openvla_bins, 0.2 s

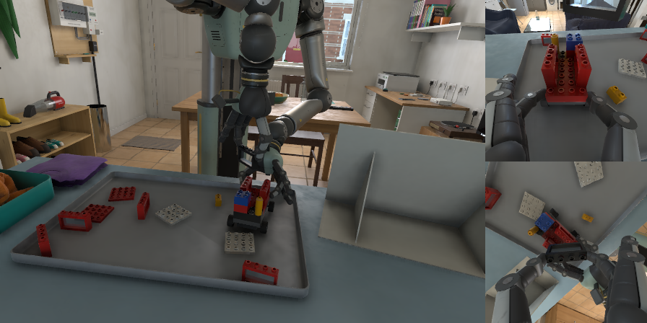R 15 -30 677, -7 92 39, -56 -36 75, 56, tips 0 -38 144, 23 89 140, 0 37 146, -23 79 145. L 43 78 765, -26 72 -64, -96 -10 28, 58, tips 0 40 145, 23 -82 144, 0 -37 147, -23 -84 143. Base. Camera 410, 6 -92 -38

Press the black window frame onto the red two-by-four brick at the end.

136 128 139 130 103 118 84 128 128 128 128 128 128 128 128 128 128 128 128 128 128 128 128 128 128 88 128 128 128 128 128 128 128 128 128 128 128 128 128 128 128
